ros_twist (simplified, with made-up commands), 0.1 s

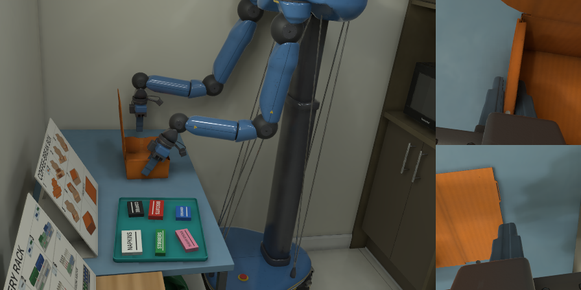R 533 -236 845, 0 0 -100, 5 -100 0, 0. L 541 162 836, 54 6 -84, 1 -100 -7, 14. Base. Camera 703 1742 1648, -24 -88 -40, -97 23 9

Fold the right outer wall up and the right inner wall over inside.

right_twist: {linear: {x: 0.000, y: 0.000, z: 0.000}, angular: {x: 0.00, y: 0.00, z: 0.00}}
right_gripper: {position: 0.000}
left_twist: {linear: {x: 0.000, y: 0.000, z: 0.000}, angular: {x: 0.00, y: 0.00, z: 0.00}}
left_gripper: {position: 0.008}
cmd_vel: {linear: {x: 0.000, y: 0.000}, angular: {z: 0.00}}
